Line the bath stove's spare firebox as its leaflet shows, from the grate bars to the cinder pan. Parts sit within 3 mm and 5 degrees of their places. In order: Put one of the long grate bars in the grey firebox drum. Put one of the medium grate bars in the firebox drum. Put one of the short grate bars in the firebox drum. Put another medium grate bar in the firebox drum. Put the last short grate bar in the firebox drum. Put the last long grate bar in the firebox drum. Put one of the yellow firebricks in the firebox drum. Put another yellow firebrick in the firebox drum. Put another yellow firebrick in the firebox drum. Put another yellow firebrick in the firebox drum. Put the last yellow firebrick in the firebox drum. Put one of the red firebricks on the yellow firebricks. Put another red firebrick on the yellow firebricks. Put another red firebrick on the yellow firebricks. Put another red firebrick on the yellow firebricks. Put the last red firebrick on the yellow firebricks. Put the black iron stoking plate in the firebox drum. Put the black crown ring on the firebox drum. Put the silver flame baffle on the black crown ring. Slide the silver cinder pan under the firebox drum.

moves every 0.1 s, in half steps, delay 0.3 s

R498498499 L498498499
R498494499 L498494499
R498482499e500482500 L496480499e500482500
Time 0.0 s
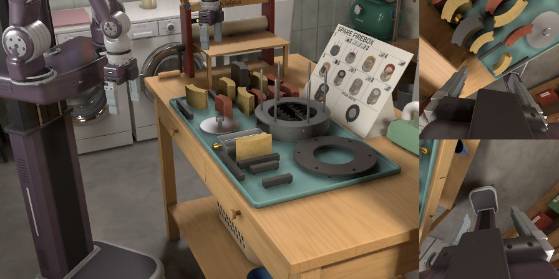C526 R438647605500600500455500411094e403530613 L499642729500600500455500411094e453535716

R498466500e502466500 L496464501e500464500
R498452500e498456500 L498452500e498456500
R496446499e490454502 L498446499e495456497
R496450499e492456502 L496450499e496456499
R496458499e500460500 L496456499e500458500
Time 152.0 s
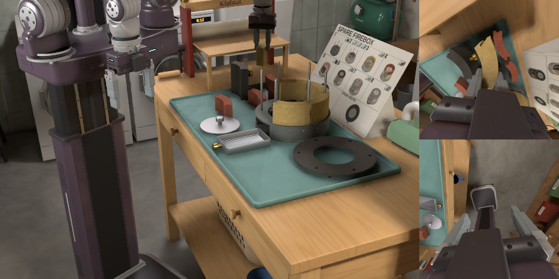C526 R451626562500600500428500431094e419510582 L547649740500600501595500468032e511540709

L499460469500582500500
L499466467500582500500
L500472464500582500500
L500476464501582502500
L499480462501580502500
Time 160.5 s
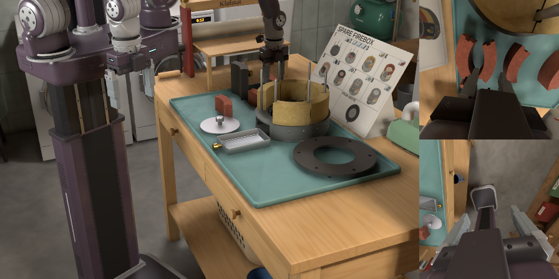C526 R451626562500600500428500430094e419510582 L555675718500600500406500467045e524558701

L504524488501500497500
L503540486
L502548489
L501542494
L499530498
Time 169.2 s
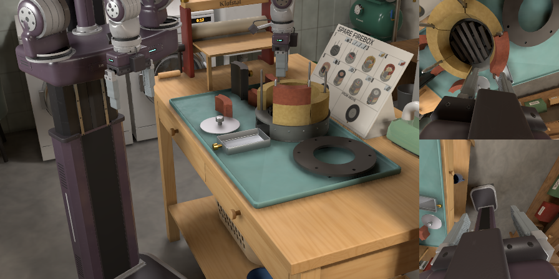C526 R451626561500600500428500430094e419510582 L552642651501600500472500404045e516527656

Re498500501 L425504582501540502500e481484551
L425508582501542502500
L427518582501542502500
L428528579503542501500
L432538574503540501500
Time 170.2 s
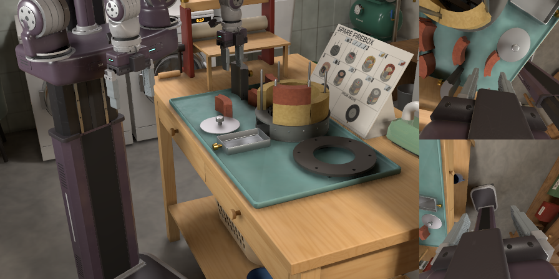C526 R451626562500600500428500431094e419510582 L516653694500600499415499447045e505526687

L488562508503514501500
L494538502503506501500
L497518499502502499500
hold
hold
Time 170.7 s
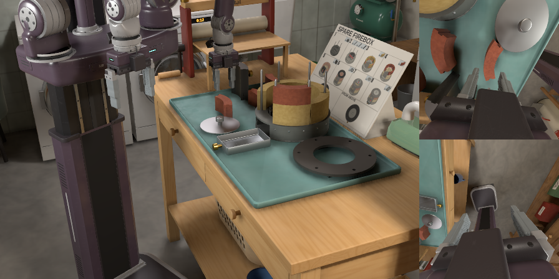C526 R451625562500600500428500430094e419510582 L509674701499600499406499465045e511546703

hold
L500512493
L501526487
L503540486502500499500
L502548489
L501542494
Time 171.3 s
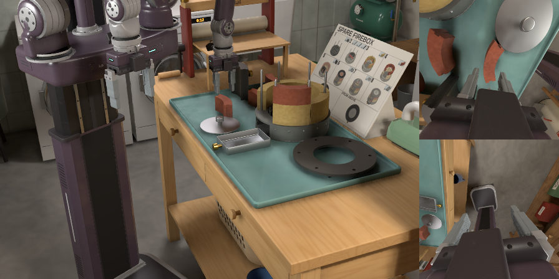C526 R451625562500600500428500430094e419510582 L510677701500600500406500465045e512550703

L499530496
L499516498
hold
hold
hold
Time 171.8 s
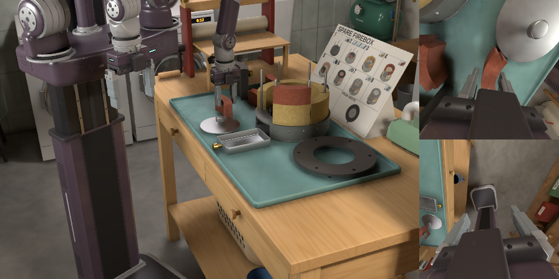C526 R451626562500600500428500430094e419510582 L511688699500600500406500465045e516562703

L497498499500502500460
L497498499500502500460
L497498499500500500460
hold
L499498498
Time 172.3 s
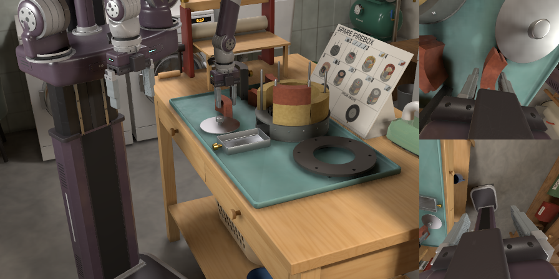C526 R451626562500600500428500430094e419510582 L511689699500600500406500466045e516562703

hold
L497498499500500500469
L497498499
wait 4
L497488499
L497476499
L499456498
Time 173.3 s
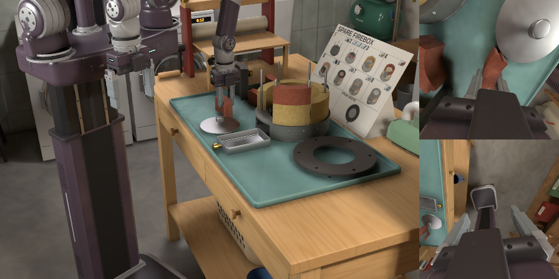C526 R451626562500600500428500430094e419510582 L511689699500600500406500466031e516562703

L499438498
L499430498500504500500
L499434498500506500500
L500452500500506500500
L500470500
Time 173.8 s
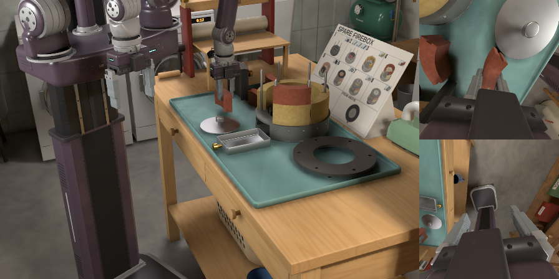C526 R451626562500600500428500430094e419510582 L511680698500600501406500466031e514553701

L500484500500502500500
hold
hold
hold
L497482499500502500500
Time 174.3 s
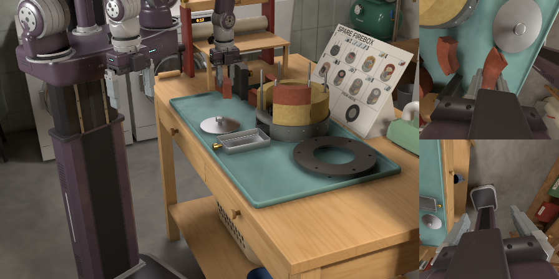C526 R451626562500600500428500430094e419510582 L511669698500600501405500470031e511542699

L499464498500506500500
L502438496500510500500
Re498500501 L507416493500514500500e475422473
Re497500502 L517402486500520500500e473412463
L529402478498524501500
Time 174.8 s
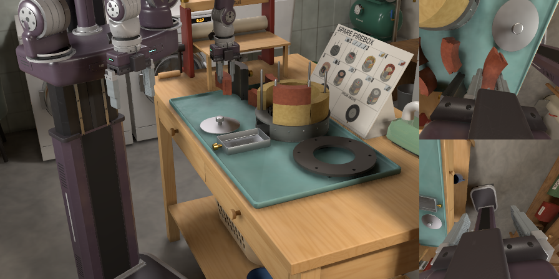C526 R451626562500600500428500430094e419510582 L511664698500600501404500473031e509539698

L548412468500528500500
L566430458500530500500
L578454448500532500500
L586476442500534500500
L590490440497536499500
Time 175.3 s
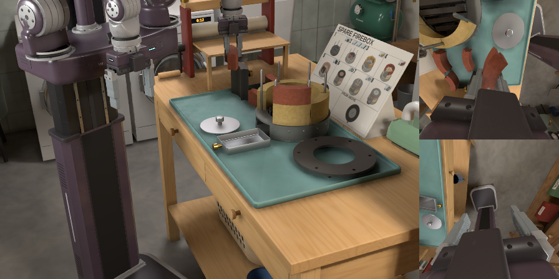C526 R451626562500600500428500430094e419511582 L520640692500600501400500494031e501517685

L591494439497536499500
L591496439499536498500
L590496440498536497500
L589496438498534497500
L589496438499530498500
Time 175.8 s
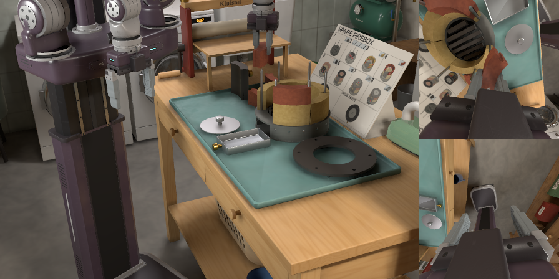C526 R451626562500600500428500430094e419511582 L544635677499600501404499527031e508517672

L591496439499528498500
L591496442501528497500
L585496443501524497500
L575496447499518498500
L555496461498512497500
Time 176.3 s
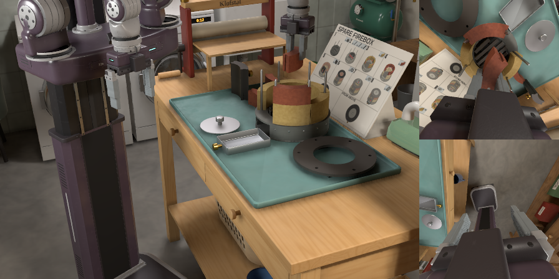C526 R451626561500600500428500430094e419511582 L569635660499600500416499554031e520526663

L535496477
L514496488499502498500
hold
hold
hold
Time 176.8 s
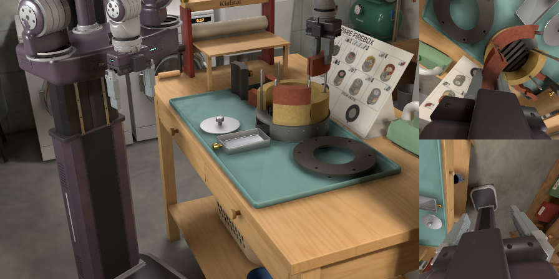C526 R452626561500600500428500430094e418511582 L585635650500600500423500564031e528537657

hold
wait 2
Re490508507 L498502501e497512499
L498508501
L496512501
L497512499
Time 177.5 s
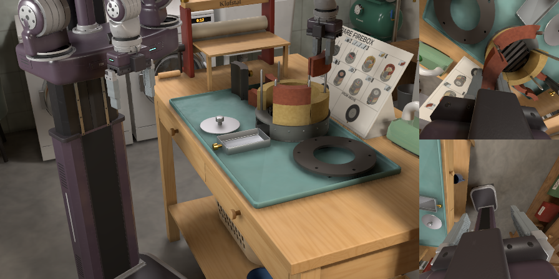C526 R451626561500600500428500430094e419511582 L585635649500600500423500564031e529537657

L497518499
L496522501
L496542501
L498556501
L497558499
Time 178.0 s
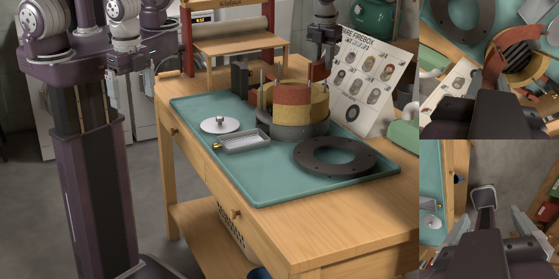C526 R451626561500600500428500430094e417512583 L585640649500600500423500564031e529541656

L496550501
L496532501
L496514501
L496504501
hold
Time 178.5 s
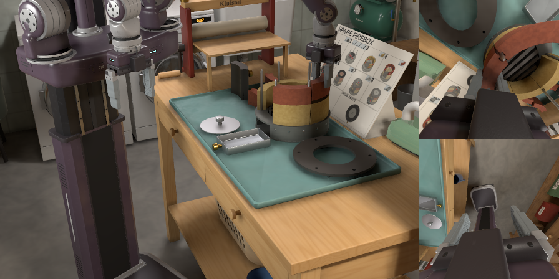C526 R451626562500600500428500430094e417512583 L585655649500600500423500564031e534550656

hold
hold
L497498499500498500515
hold
L496498501500500500500
hold
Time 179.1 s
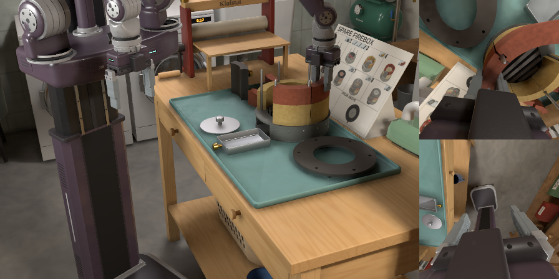C526 R451626562500600500428500430094e417512583 L585657649500600500423500564031e534552656

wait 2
L498482501
L497464502
L494440506500498500500
L486424514500496500500
L466434542500488500500
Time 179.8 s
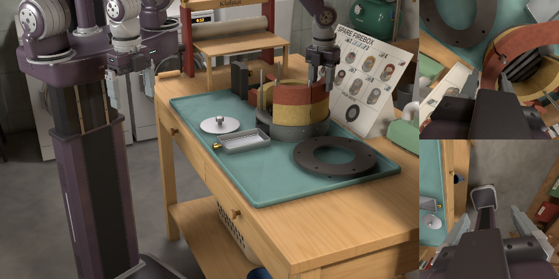C526 R451626561500600500428500430094e417512583 L585655650500600500423500564046e534551656

L447458572500480500500
L435476587500474500500
L432486589501468502500
L432492589501464502500
L434496588501462502500
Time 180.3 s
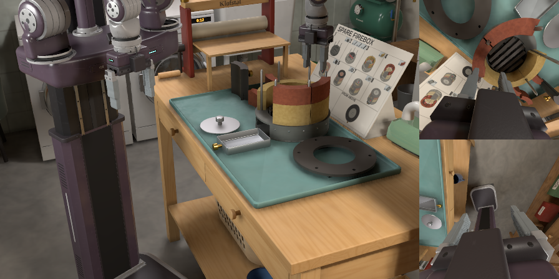C526 R451626561500600500428500430094e417512583 L579641659501600500418501557046e527537662

L434500588501460502500
L432504589501460502500
L431516587501458502500
L434530585501458502500
L441546578501460502500
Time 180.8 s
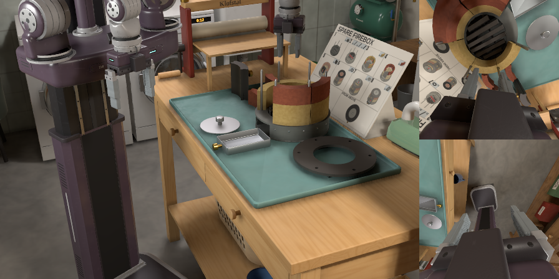C526 R451626561500600500428500430094e417512583 L561639683501600500403501526046e518528675

L446562570501462502500
L456578556502464499500
L466590542502466499500
L477592527503472501500
L487588516503480501500
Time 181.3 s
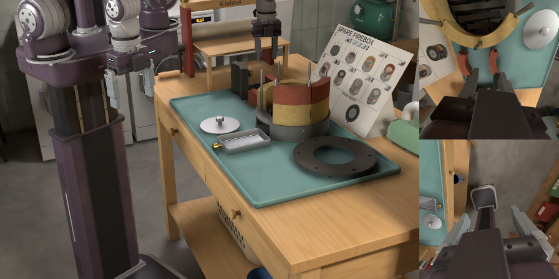C526 R451626562500600500428500431094e417512583 L545650705500600499401500489046e515532691

L490566507502486499500
L494540502
L497518499502496499500
L497504499
hold
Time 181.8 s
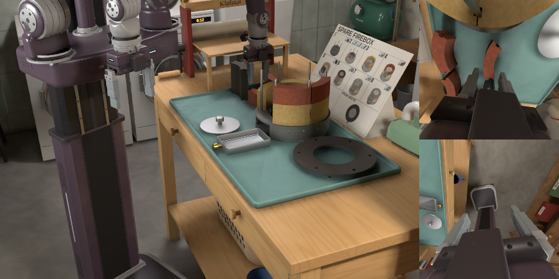C526 R451626562500600500428500430094e417512583 L540673712500600500406500466046e520550700

hold
L501512494500502500500
L503526491
L504540488
L502548489
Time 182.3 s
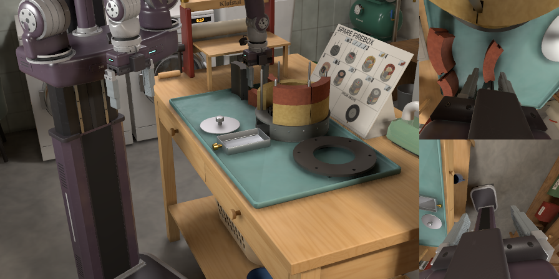C526 R451626562500600500428500430094e417512583 L540675712500600500407500464046e521552701

L501542494
L499530498
L499514498
hold
L497498499
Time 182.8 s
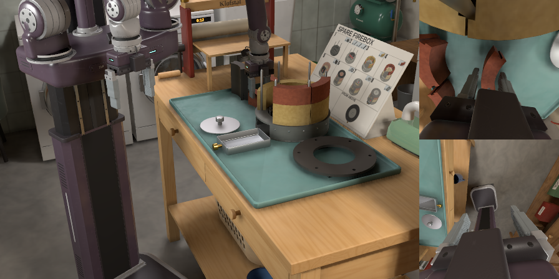C526 R451626562500600500428500430094e417512583 L542686710500600500406500465046e524562701

hold
L497498499499500498460
L500498500499500498460
L498498501500500500460
L497498499500500500490
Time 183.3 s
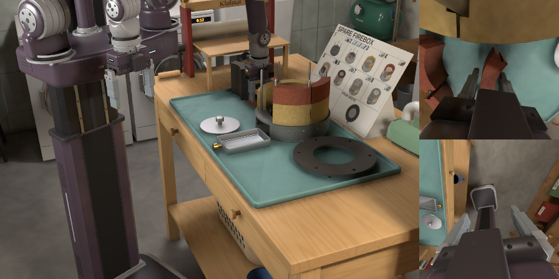C526 R451626562500600500428500431094e417512583 L542688710500600500406500465046e524564701

L497498499500500500490
L497498499500500500490
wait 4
L497488499
L497476499
L500456500
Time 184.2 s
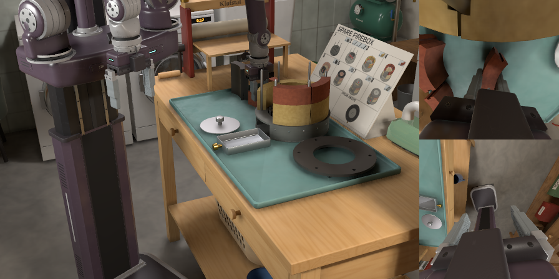C526 R451626562500600500428500430094e417512583 L542688710501600500406500465031e524564701

L500436500
L497428499
L497434499
L497450499
L499468498
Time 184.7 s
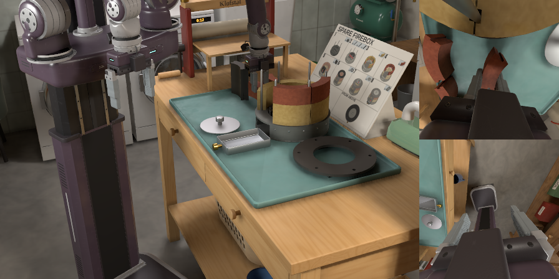C526 R451626562500600500428500430094e417512583 L542678710501600500406501465031e523556700

L500484500
hold
hold
hold
L497480499
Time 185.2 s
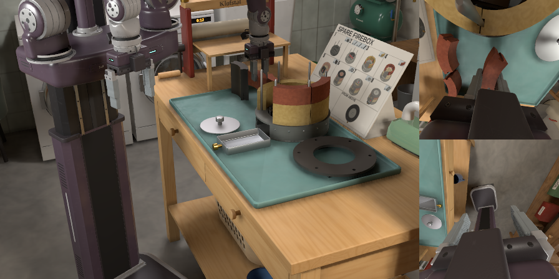C526 R451626562500600500428500430094e417512583 L542669710500600500406500465031e520547698

L497462499
L499434498
L501410497
L506394494
L511390491
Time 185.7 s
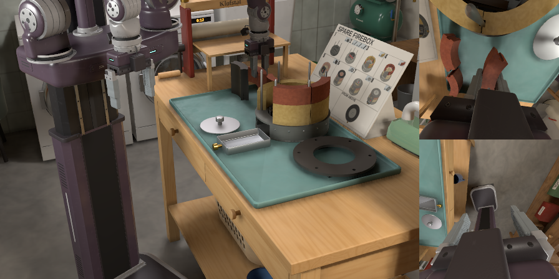C526 R451626562500600500428500430094e417512583 L542664710501600500406501465031e518544697

L524396482
L539410469
L563446453
L583480440
L591498434500500500500
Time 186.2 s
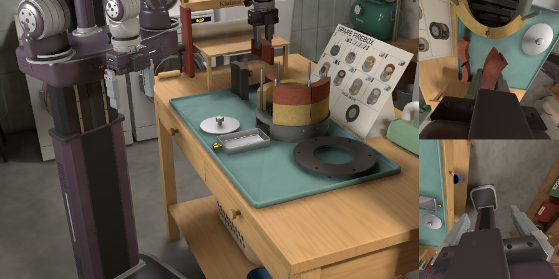C526 R451626562500600500428500430094e417512583 L546636706501600500406501465031e508525689

L591500432
L587500432
L587498432
L583500437
L576504444
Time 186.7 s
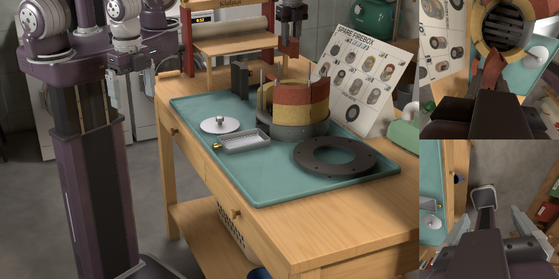C526 R452626562500600500428500430094e417512583 L569633690499600500406499465031e517528679

L554506459
L531506474
L514502488
hold
hold
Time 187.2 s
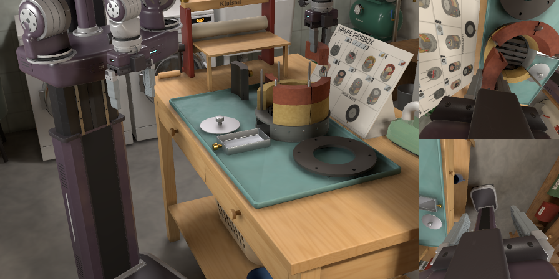C526 R452626561500600500428500430094e417512583 L588634676499600500406500465031e529540671

hold
hold
hold
hold
hold
hold
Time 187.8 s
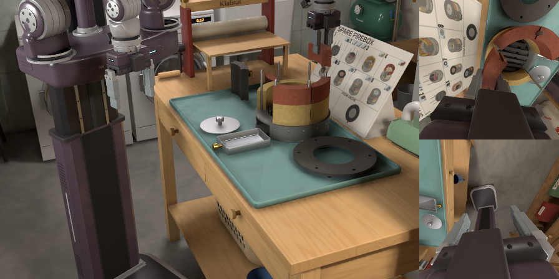C526 R451626562500600500428500431094e417512583 L589635675500600500406500465031e530542670

hold
L496502501
L496510501498498501500
L496514501
L496514501
L494516499
L494522499
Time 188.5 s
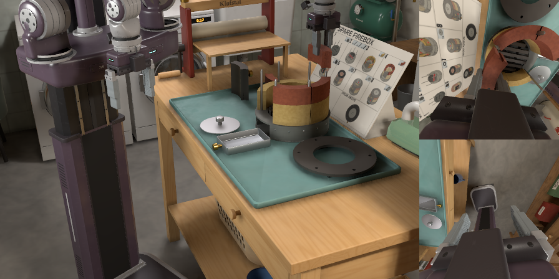C526 R451626561500600500428500430094e417512583 L589636675500600499406500465031e530543671

L494540502
L494554502
L494558502
L494550502
L494532502
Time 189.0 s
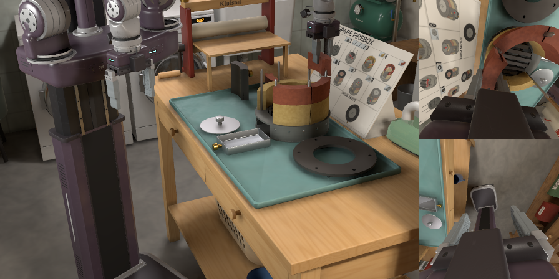C526 R451626561500600500428500431094e417512583 L589644675500600499407500464031e532547671

L493516500
hold
L494498502
hold
hold
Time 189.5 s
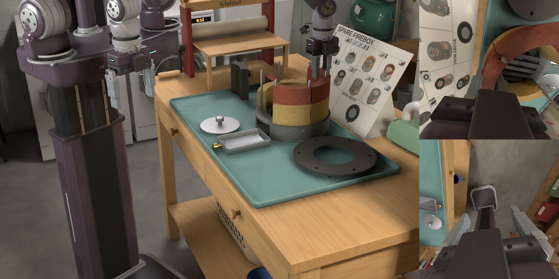C526 R452626561500600500428500430094e417512583 L589656675500600499407500464031e535555671

L494500502500500500515
hold
hold
hold
hold
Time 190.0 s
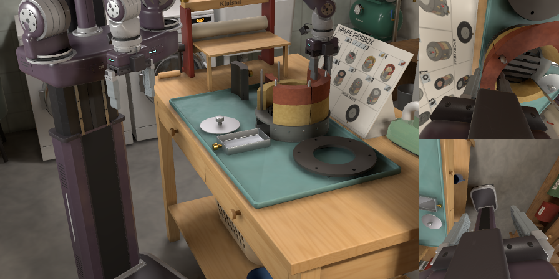C526 R451626561500600500428500430094e417512583 L589657675500600499407500465046e535555671

hold
L497496499
hold
hold
L497496499
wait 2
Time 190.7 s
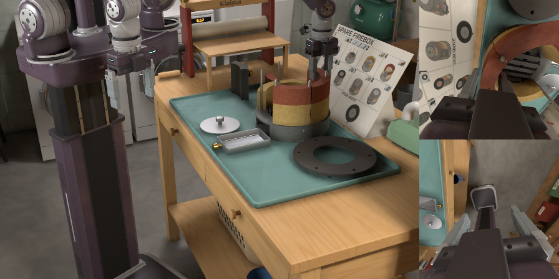C526 R451626562500600500428500430094e417512583 L589657675500600499407500464046e535555671

hold
L497482499
L498462501
L495440511
L488424525
L476434554
L465456584
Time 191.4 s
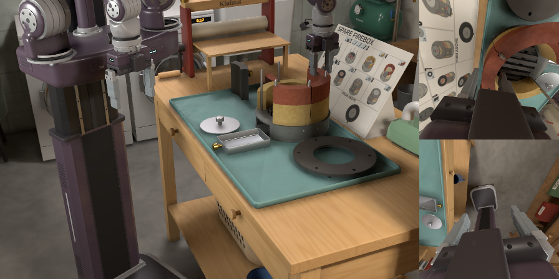C526 R451626562500600500428500430094e417512583 L589651675500600499407500464046e534553671

L460476602
L459490604
L460506602
L459522597
L461544589
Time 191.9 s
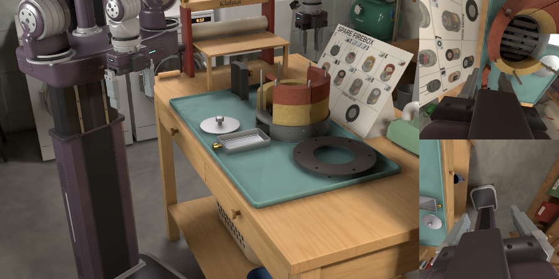C526 R451626562500600500428500430094e417512583 L582639695501600499407500464046e528541680

L467566577
L476586557
L483598540
L488598525
L492592513
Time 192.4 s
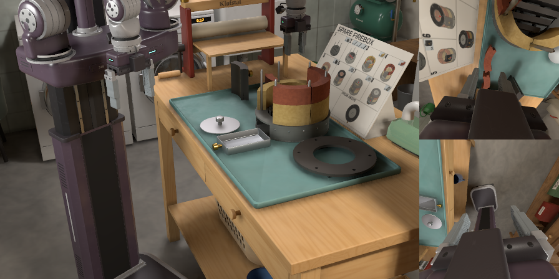C526 R451626562500600500428500431094e417512583 L573651718500600499407500464046e525547695

L495568503503502498500
L496542501
L497518499502500499500
hold
hold
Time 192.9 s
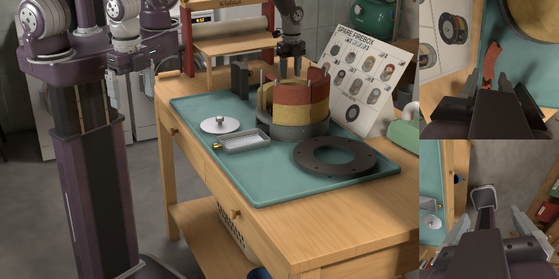C526 R451626562500600500428500430094e417512583 L571674723500600499406500465046e528566701

hold
hold
hold
L497500499
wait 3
L500510493
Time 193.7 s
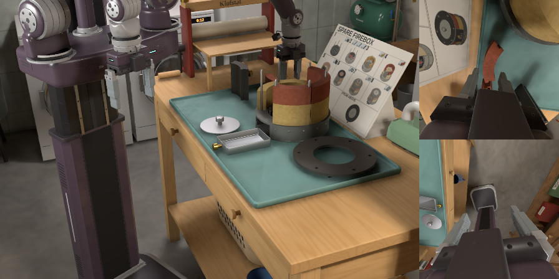C526 R451626562500600500428500430094e417512583 L571675723500600500406500465046e529568701

L504524488
L504538488
L503546491
L501542494
L498530497
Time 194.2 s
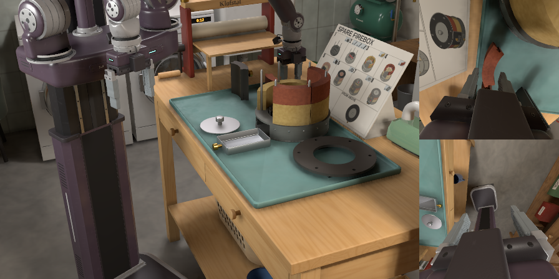C526 R451626562500600500428500430094e417512583 L572679722500600500406500465046e529571701

L496514498501502497500
hold
hold
L498498501
hold
